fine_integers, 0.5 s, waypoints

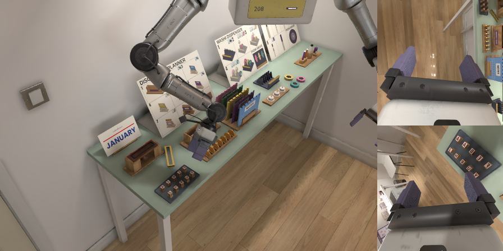R 406 -316 189, 49 -48 -73, -86 -13 -49, 94. L 442 286 299, 28 -67 -68, -82 -54 19, 94. Camera 1208 -382 1024, -75 4 -66, 5 100 0
40557,-31599,18900,-20530,20661,-11451,9400,44197,28618,29881,22333,-10868,8090,9400

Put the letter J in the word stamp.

35907,-36445,16744,-27285,14754,-13344,9400,44223,28619,29889,22334,-10874,8090,9400
